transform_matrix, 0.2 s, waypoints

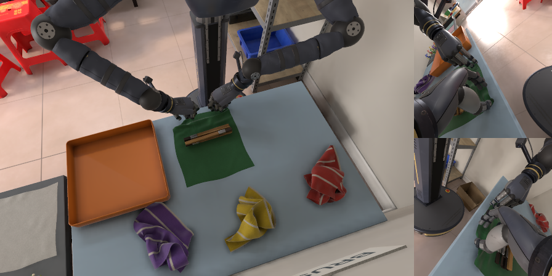R 301 -226 31, -1 0 -100, -15 99 0, 35, tips 15 22 124, 24 72 125, 6 72 125, -10 41 66, -21 39 59. L 296 -76 27, -1 0 -100, -1 100 0, 34, tips 15 -22 124, 24 -71 125, 6 -71 125, -10 -40 66, -22 -39 59. Base. Camera 829 -262 847, -44 10 -89, 28 96 -3
right matrix: -0.989 -0.150 -0.007 0.301 -0.150 0.989 0.004 -0.226 0.006 0.005 -1.000 0.031; gripper: 0.035; thumb: 0.015 0.022 0.124; index: 0.024 0.072 0.125; middle: 0.006 0.072 0.125; ring: -0.010 0.041 0.066; little: -0.021 0.039 0.059
left matrix: -1.000 -0.005 -0.012 0.296 -0.005 1.000 0.000 -0.076 0.012 0.000 -1.000 0.027; gripper: 0.034; thumb: 0.015 -0.022 0.124; index: 0.024 -0.071 0.125; middle: 0.006 -0.071 0.125; ring: -0.010 -0.040 0.066; little: -0.022 -0.039 0.059
base: 0.000 0.000 0.000

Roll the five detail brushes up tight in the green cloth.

right matrix: -0.984 -0.177 -0.006 0.304 -0.177 0.984 0.013 -0.225 0.004 0.014 -1.000 0.031; index: 0.024 0.071 0.125; little: -0.021 0.039 0.060
left matrix: -1.000 -0.005 -0.009 0.299 -0.005 1.000 -0.005 -0.076 0.009 -0.004 -1.000 0.027; gripper: 0.036; thumb: 0.015 -0.022 0.125; index: 0.024 -0.072 0.126; middle: 0.006 -0.072 0.125; little: -0.021 -0.039 0.059
